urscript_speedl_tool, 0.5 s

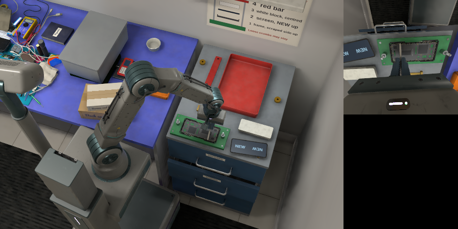R 103 1605 888, 0 100 1, -95 0 31, 4. Base. Camera 1689, -3 86 51, 100 4 0

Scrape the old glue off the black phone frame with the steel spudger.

speedl(in_tool([0.008, -0.016, 0.000, -0.01, 0.00, -0.71]), a=5)
rq_move(254)
set_base([0.000, 0.000, 0.000])
